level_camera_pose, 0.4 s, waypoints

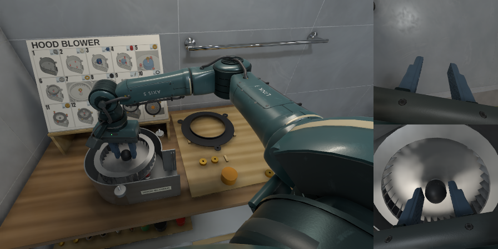R -192 411 346, 0 100 -1, -100 0 0, 40. L -179 917 -458, 34 90 -27, 2 -29 -96, 41. Base. Head -40 40. Camera 1313, 0 64 77, 100 0 0
R452603337500600499400500500040 L455729136534590473502471404041 B500500500 E500500

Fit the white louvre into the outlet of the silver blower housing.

R455594337500600499400500498040
